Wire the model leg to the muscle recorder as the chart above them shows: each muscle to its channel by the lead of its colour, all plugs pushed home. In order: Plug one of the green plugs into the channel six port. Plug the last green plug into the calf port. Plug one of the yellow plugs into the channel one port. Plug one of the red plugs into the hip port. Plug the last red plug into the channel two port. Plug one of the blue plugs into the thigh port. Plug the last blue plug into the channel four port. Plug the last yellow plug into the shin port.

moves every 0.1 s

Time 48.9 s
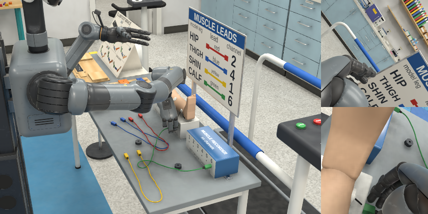C527 R511721640504593538519536409018t516530623i525564625m506565624r487541560e483652563 L476639679578503437439478424096t517513622i529394623m506393625r482393621e372699660

R496487492500498498500t501498501m500500501r500499506
R495488492500494495500t500498501i500501500r500499505e511491486
R493489491500490493500m500501500
R491488489499487492500i500501500m500501500r500500502
R490490486500486491500t500499500i500501500m500502500
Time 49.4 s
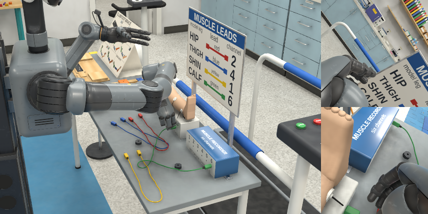C527 R508714635509592539538533414022t516528624i525566625m506566625r487540566e490648554 L476639679578503437439478424096t517513622i529394623m506393625r482393621e372699660

R489492485500486491500m500501500
R487493484500486492500t500498500i500502500m500502500
R487494485500486492500t500499500i500501500m500501500
R488496485500485492500t500498500i500502500m500502500
R487498485500485493500t500499500i500501500m500501500
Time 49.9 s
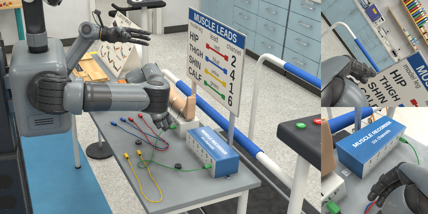C527 R501711627512589543565525429026t516526624i525568625m506568625r487540566e495643542 L476639679578503437439478424096t517513622i529394623m506393625r482393621e372699660

R487499485500485494500t500498500i500502500m500502500
R487499484500485494500
R487500484499485495500
R487501485498485496500
R487502486498484496500e502496483
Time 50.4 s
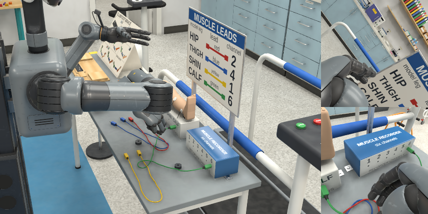C527 R494711618509589545585517451029t516524624i526569625m506570625r487540566e497638533 L476639679578503437439478424096t517513622i529394623m506393625r482393621e372699660

R488502486498484496500e501496484
R487504485497485496500e501493487
R488504485497485496500
R487505486496484496500
R487506486495484496500
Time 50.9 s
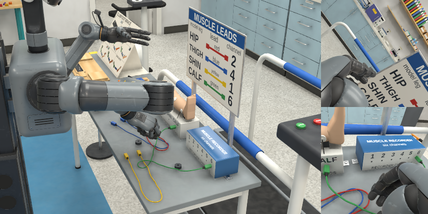C527 R487714610503591541597507478029t516524624i526569625m506570625r487540566e498634525 L476639678578503437439478424096t517513622i529394623m506393625r482393621e372699659

R488507487495484496500
R489508488494484496500
R490510488493484496500
R490512489493484496500
R492512492493484496500
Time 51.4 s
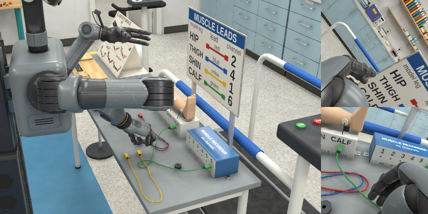C527 R481720603499595530600498509029t516524624i526569625m506570625r487540566e498630523 L476639678578503437439478424096t517513622i529394623m506393625r482393621e372699660

R494511495493485495500
R497510498494487495500
R498508500495489496500
R500504500497494498500
R500501500499498499500
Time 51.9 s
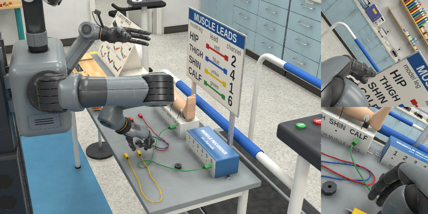C527 R480724602501598522596493528029t516524624i526569625m506570625r487540566e498629525 L476639679578503437439478424096t517513622i529394623m506393625r482393621e372699660

hold
hold
R500505502500499500500t501503500i500497500m500498500
R499511504500497500500t501505499m500498499
R499513505500497500500t502518496i499491498m500492498r500500498
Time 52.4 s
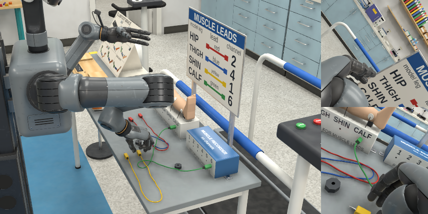C527 R479727603501598521595492531023t517528623i525567625m506568624r487540566e498630527 L476639679578503437439478424096t517513622i529394623m506393625r482393621e372699660

R500512505500497500500t500501500i500498500m500499500r500500501
R499509503t501511497i499494498m500495498r500500499
R499507501t499493502i500502501m500501501r500500501
R500505500t499494501
Ri500504501
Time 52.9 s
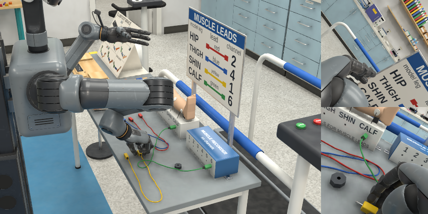C527 R479731605500598521594492533017t517531623i525564625m506565624r487540566e498633528 L476639678578503437439478424096t517513622i529394623m506393625r482393621e372699660

R500501500
Rt500501501i500497500m500498500
Rt500504501i500495500m500495500
Ri500495500
Rt500505500i499494500m500495500
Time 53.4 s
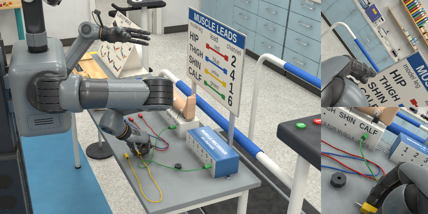C527 R479731604500598521594493533012t517532624i525561625m506561624r487540566e498633528 L476639678578503437439478424096t517513622i529394623m506393625r482393621e372699659

Rt500506500i499495500m500495500
R501502500500500500500t500502499i500498500m500495500
R501502500t502517494i499492497m500494497r500500499
Rt504532486i499485494m500488493r500500497
Rt506542477i498479490m500483489
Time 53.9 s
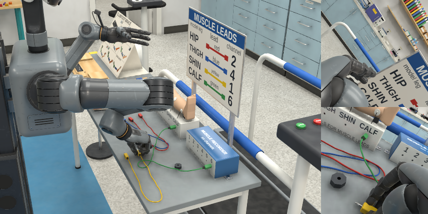C527 R479731605500598521594493533007t516535623i524558625m506558624r487540565e498633528 L476639679578503437439478424096t517513622i529394623m506393625r482393621e372699659

R500500500t506540478r500500497
R500496500i498478490m500481490r500500497
R500491500t506534484i499482492m500484492
R501490499502504502500t505529487i499484493m500486493r500500497
R501490499505508503500
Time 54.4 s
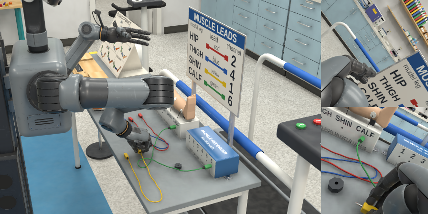C527 R480727604499597523596494529007t516535623i525558625m506559624r487541560e498632527 L476639679578503437439478424096t517513622i529394623m506393625r482393621e372699660

R502487499508511504500m500486493r500501497
R504484498510514505500
R505484498510515504500
R507486498509515504500r500501498
R510487498508515504500
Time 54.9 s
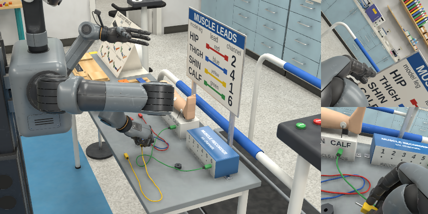C527 R483719604500592540600499502007t516535623i525558625m506559624r487542557e498633520 L476639678578503437439478424096t517513622i529394623m506393625r482393621e372699660

R512488498508515504500
R514490498508515503500
R514492498507516503500
R515495498506516503500
R517497499506515503500t506531486i499483493m500485492r500501500
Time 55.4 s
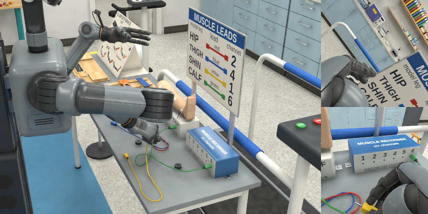C527 R491714604508586551596508473007t516535623i525558625m506559624r486542556e498635515 L476639678578503437439478424096t517513622i529394623m506393625r482393621e372699660

R517498499505515503500t506529487i499484493m500486493
R517500499504515503500
R517502500503515504500
R516503500502515505500
R517504500502515505500
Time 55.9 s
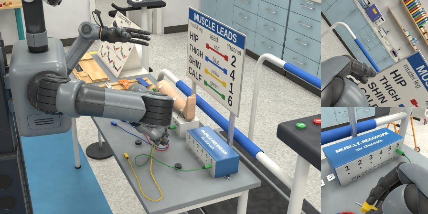C527 R500715604516583553583517447007t517535623i525559625m506559624r486543556e497639515 L476639679578503437439478424096t517513622i529394623m506393625r482393621e372699660

R517506501502515505500
R515508501501514505500t505531487i499482493m500485493
R515508501500514506500t505530487i499483493
R514510502500514507500t505529487m500486493
R513510503501514508500t505531486i499482493
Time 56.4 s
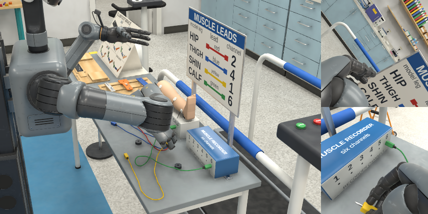C527 R508719604520585550566526429007t517535623i525559625m506559624r486543556e497644518 L476639678578503437439478424096t517513622i529394623m506393625r482393621e372699660

R511510502501513508500t506534483i498480491m500483491
R508509502501513508500t506538480i498478490m500482490
R506506502500511507500t507539479m500481489
R504505501500508506500t506536482i498479491m500483491
R502503500501504503500t506535483i498480491
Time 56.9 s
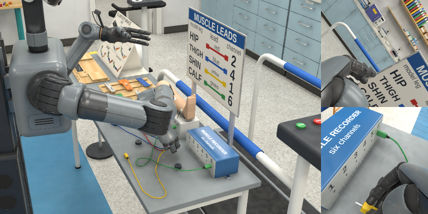C527 R513724605518587546544535417006t516536623i525558625m506559624r486543556e496649522 L476639679578503437439478424096t517513622i529394623m506393625r482393621e372699660

Rt505529487i499483493m500486493
R500499500
hold
hold
hold
R506499502499501504500
